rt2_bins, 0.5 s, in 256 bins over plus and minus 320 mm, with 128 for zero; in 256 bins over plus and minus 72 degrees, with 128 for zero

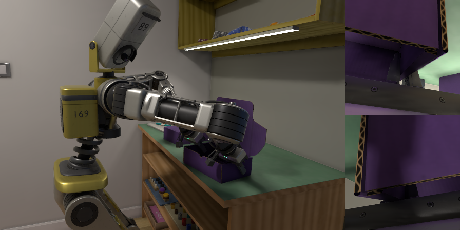R 495 -234 33, 63 5 -78, -9 100 0, 9. L 474 6 46, 64 5 -76, -9 100 0, 9. Base. Camera -158 -912 400, 45 88 -17, 89 -45 2

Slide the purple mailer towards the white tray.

0 127 153 128 129 129 110 240 143 152 128 128 128 112 239 128 128 128
